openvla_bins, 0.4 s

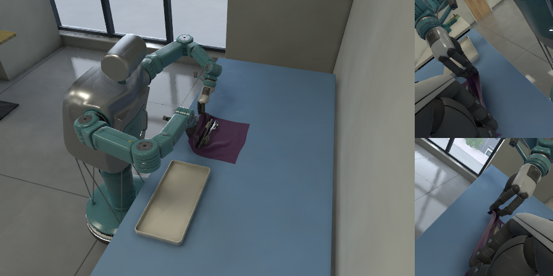R -81 -25 1552, -9 70 71, 40 -63 67, 0, tips 15 38 124, 22 48 125, 4 46 125. L -32 -128 1672, -12 76 64, 21 -61 76, 0, tips 13 -38 124, 21 -47 124, 2 -47 124. Base. Camera 1060, 0 -76 -66

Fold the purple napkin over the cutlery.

167 137 115 119 127 114 0 128 128 128 128 128 128 128 128 128 167 136 114 129 145 125 0 128 128 128 128 128 128 128 128 128 128 128 128
